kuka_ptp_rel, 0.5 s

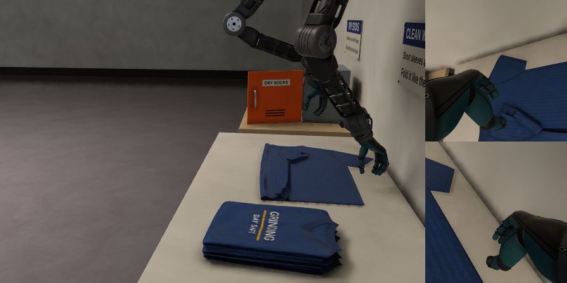R joints -32 7 -14 77 -33 -16 44, 195 -202 872, -10 0 -100, 100 1 -10, 37, tips 15 21 124, 21 73 125, 4 73 125, -12 74 122. L joints -44 13 -17 116 -9 -57 25, 159 176 1024, -39 0 -92, -92 -1 39, 47, tips 14 -16 124, 21 -78 125, 4 -78 125, -12 -78 122. Torso joints 767. Base. Camera -782 -1504 1419, 27 92 -27, 96 -28 0

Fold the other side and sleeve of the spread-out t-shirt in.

R: GRIP(36.9)
L: GRIP(46.7)
SET_base({forward 0.0, left 0.0, turn_left -11.72})
